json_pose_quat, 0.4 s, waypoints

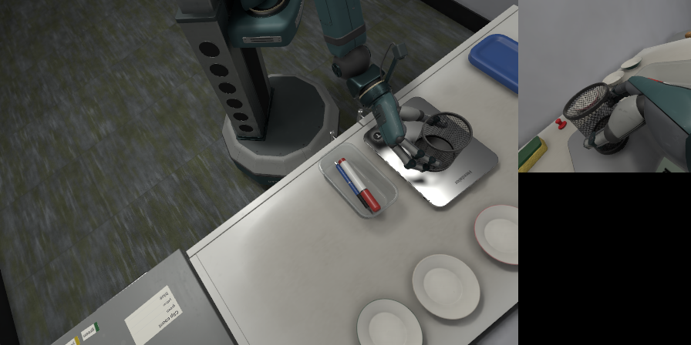R 477 -448 68, 92 -19 -35, -21 -98 -1, 72, tips 14 2 126, 21 89 127, 4 89 126. Camera 301 -777 671, -25 36 -90, 97 16 -20
{"arm": {"position": [0.477, -0.448, 0.068], "rotation": [0.054, 0.816, -0.088, 0.568], "gripper": 0.072, "thumb": [0.014, 0.002, 0.126], "index": [0.021, 0.089, 0.127], "middle": [0.004, 0.089, 0.126]}}

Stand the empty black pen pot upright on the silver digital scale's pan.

{"arm": {"position": [0.468, -0.446, 0.071], "rotation": [0.056, 0.816, -0.092, 0.568], "gripper": 0.080, "thumb": [0.014, -0.004, 0.125], "index": [0.021, 0.092, 0.128], "middle": [0.004, 0.095, 0.126]}}
